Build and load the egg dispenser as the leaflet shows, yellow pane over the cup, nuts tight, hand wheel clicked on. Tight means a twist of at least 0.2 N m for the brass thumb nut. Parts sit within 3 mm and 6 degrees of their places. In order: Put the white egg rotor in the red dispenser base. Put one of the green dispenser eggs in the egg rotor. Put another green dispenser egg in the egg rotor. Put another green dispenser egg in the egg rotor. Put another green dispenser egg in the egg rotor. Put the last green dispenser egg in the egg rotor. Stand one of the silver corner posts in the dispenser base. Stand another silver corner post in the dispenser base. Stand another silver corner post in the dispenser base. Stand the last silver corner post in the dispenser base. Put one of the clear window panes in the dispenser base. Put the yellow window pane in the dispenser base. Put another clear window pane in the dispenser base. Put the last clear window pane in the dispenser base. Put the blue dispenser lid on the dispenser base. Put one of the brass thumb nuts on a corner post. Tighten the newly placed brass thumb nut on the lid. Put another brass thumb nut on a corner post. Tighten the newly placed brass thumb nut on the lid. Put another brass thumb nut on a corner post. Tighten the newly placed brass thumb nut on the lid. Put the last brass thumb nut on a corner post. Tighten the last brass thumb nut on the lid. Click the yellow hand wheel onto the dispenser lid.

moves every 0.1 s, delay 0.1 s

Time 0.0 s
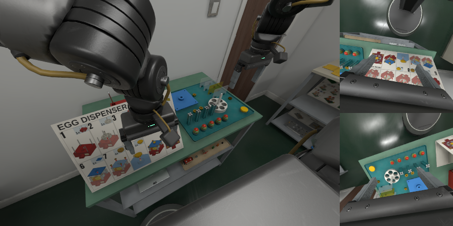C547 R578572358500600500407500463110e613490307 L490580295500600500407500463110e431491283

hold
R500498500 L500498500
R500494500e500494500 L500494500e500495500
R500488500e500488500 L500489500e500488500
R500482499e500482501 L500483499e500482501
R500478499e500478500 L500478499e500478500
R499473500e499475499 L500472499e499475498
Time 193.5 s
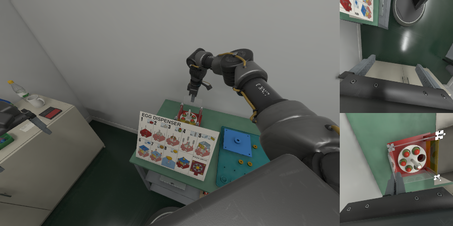C547 R541638408499600500465500406002e562551352 L401580291500600500461500408110e369495240

R500502500500500499500
R501505500
R501507500
R501506500
R501504500
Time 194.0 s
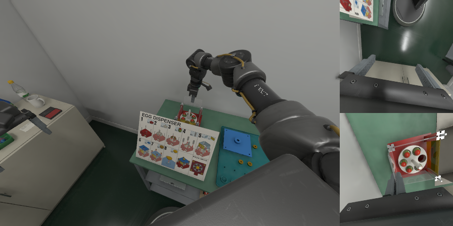C547 R542640408500600500465500406002e561552352 L401580291500600500461500408110e369495240

hold
hold
hold
R500505500
R500513500
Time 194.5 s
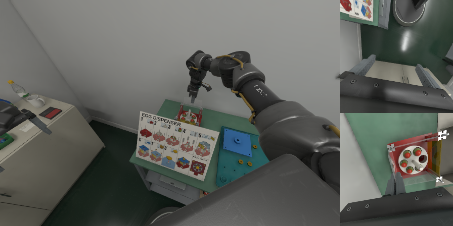C547 R542641408500600500465500406002e561553352 L401580291500600500461500408110e369495240

R500525499
R501533500
R501534500
R501530500
R501521499
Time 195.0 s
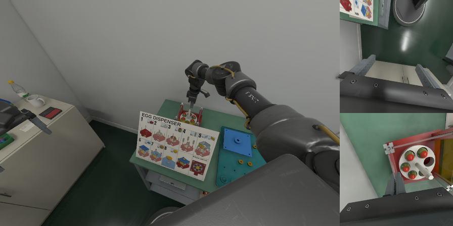C547 R542654408499600500465499406002e557562351 L401580291500600500461500408110e369495240

R500514499
R501507500
hold
hold
hold
R501500500500500499512
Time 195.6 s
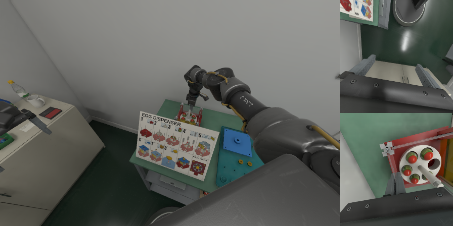C547 R542659408499600500465500406002e554567351 L401580291500600500461500408110e369495240

hold
hold
hold
hold
hold
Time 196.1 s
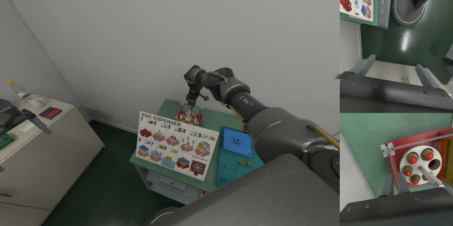C547 R542659408500600500465500406014e553567351 L401580291500600500461500408110e369495240

hold
R500493500
R500485499
R502470499
R506460495
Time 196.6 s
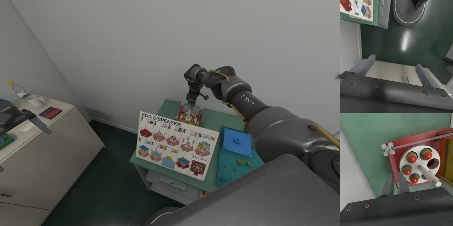C547 R542657408500600500465500406014e555565351 L401580291500600500461500408110e369495240

R519462486500498500500e551464501
R534474475500495500540e569471496
R546488467499494501540e576481490
R550498465499494501540e571490485
R550506464499494501532
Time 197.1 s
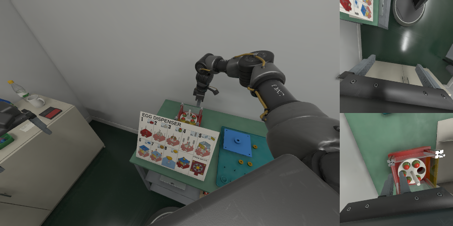C547 R551643402501600501469501405017e581551350 L401580291500600500461500408110e369495240

R549511464499494500500
R548515464499494500500
R548517465500494500500
R548519465500494500500
R549520465500494500500
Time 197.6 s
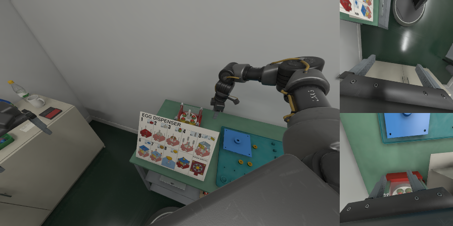C547 R577648383500600500480500402056e610552338 L401580291500600500461500408110e369495240

R548520466499494500500
R547519466499494500500e535503470
R547519466500494500500
R545519466500494500500
R542522469500495500500
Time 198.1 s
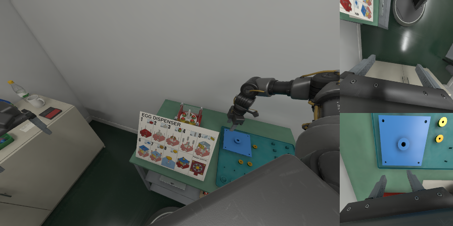C547 R600657366500600500490500400056e628555323 L401580291500600500461500408110e369495240

R536523475500496500500
R523522484
R511518493500499500500
R501511499
hold
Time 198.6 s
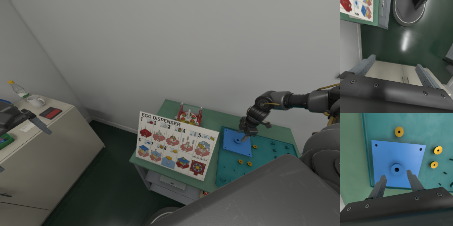C547 R614667355500600500496500400056e635558314 L401580291500600500461500408110e368495240

hold
hold
hold
hold
R500505500
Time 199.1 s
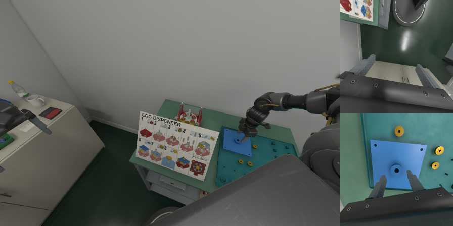C547 R614669355500600500496500400056e635558314 L401580291500600500461500408110e369495240

R500512499
R500521498
R499526499
R500524499
R500517500
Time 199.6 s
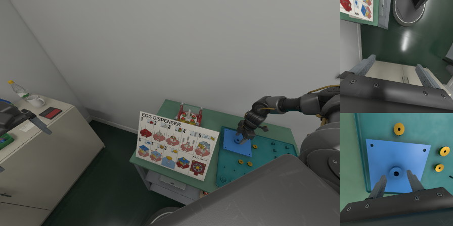C547 R614676355500600500496500400056e633561317 L401580291500600500461500408110e369495240

R500508500
hold
hold
R500499500500500500460
R500500500500500500460
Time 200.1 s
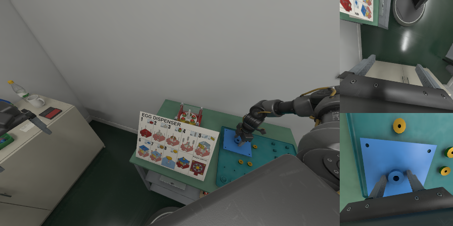C547 R614681355500600500496500400056e631564318 L401580291500600500461500408110e369495240

R500500500500500500460
R500500500500500500460
R500500500500500500462
hold
hold
hold
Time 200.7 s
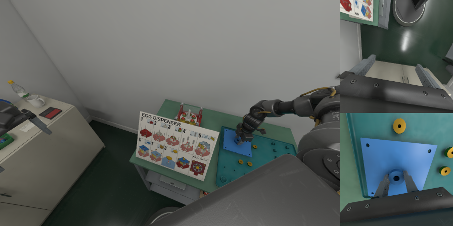C547 R614681355500600500496500400038e631564318 L401580291500600500461500408110e369495240

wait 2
R499493500
R498486501
R493473503
R487463505
R475457510
R465458514
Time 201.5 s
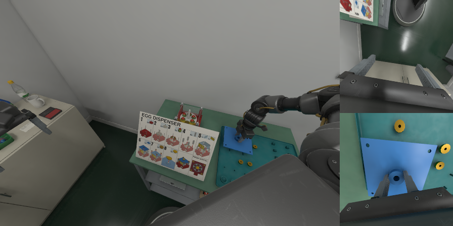C547 R612672356500600500496500400038e633560316 L401580291500600500461500408110e369495240

R458460517
R457462518
R456462518
R456463518
R455465518
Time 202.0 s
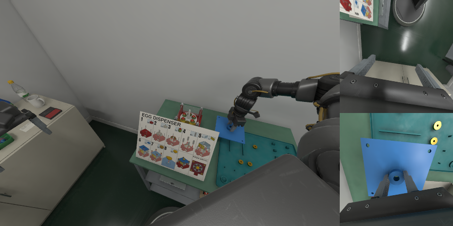C547 R594652364500600500496500400038e628554323 L401580291500600500461500408110e369495240

R453470519
R449477520e462487529
R447484522e455482531
R446490522e453485529
R445491523e449490527
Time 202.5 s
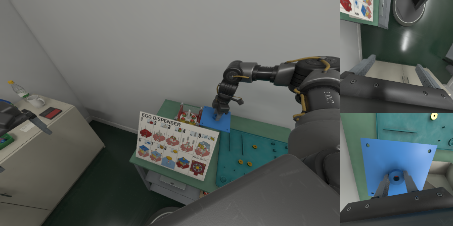C547 R570640373500600500496500400038e612549336 L401580291500600500461500408110e369495240

R446493522
R445491522
R446493521e443493518
R447493522e443489514
R450497521
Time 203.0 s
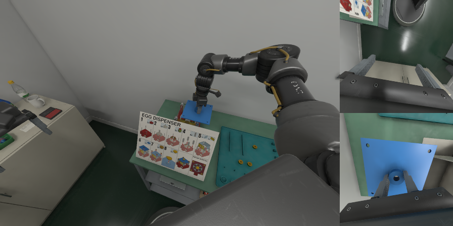C547 R546636383500600499496499400038e587545348 L401580291500600500461500408110e369495240

R459503517
R473508510
R489512505
R499510501
hold
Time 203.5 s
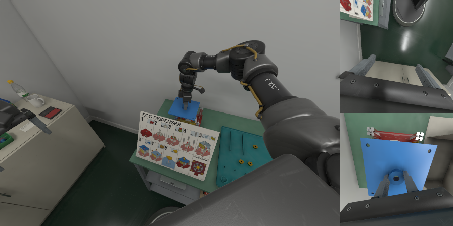C547 R527637392500600499496499400038e567545352 L401580291500600500461500408110e370495240

hold
hold
hold
hold
hold
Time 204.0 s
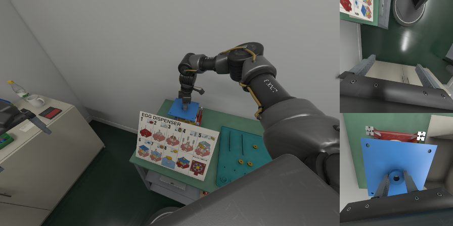C547 R527639392500600500496500400038e567546352 L401580291500600500461500408110e369495240

hold
hold
R505499499
R511499499
R519499499
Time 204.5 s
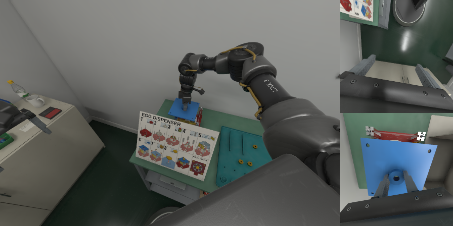C547 R527639392500600500496500400038e567546352 L401580291500600500461500408110e369495240

R523500499
R520504499
R512507499
R504510499
R500510500
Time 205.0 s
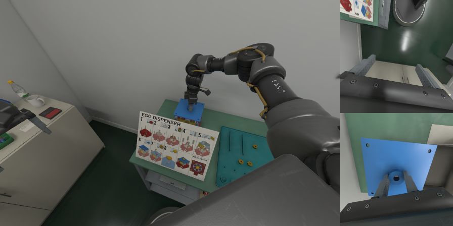C547 R535640392500600500496500400038e574547351 L401579291500600500461500408110e368495240

R499509500
R500507500
hold
hold
hold
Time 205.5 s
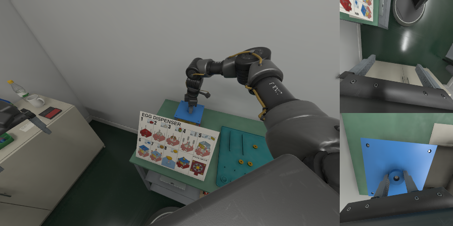C547 R536645392500600500496500400038e574550351 L401580291500600500461500408110e369495240

hold
R499503499
R500507499
R500509500
R501508501
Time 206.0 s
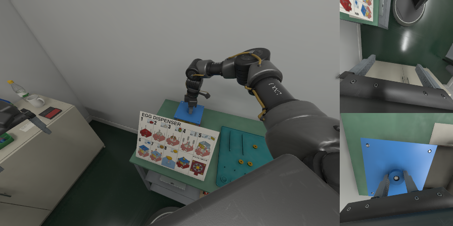C547 R536646391500600500496500400038e574551351 L401580291500600500461500408110e369495240

R500505500
hold
hold
hold
R500500500500500500515
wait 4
